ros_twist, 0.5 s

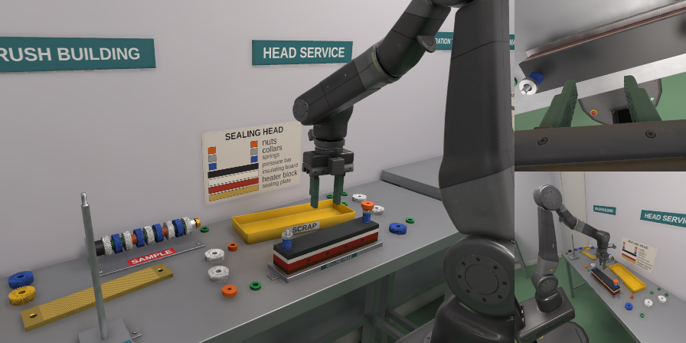R 455 -13 939, 0 1 -100, -20 -98 -1, 51. Base. Camera -174 582 1283, 80 -51 -30, -54 -84 0

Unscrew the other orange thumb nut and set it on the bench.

twist: {linear: {x: 0.003, y: -0.253, z: 0.005}, angular: {x: 0.00, y: 0.00, z: -1.13}}
gripper: {position: 0.051}
cmd_vel: {linear: {x: 0.000, y: 0.000}, angular: {z: 0.000}}
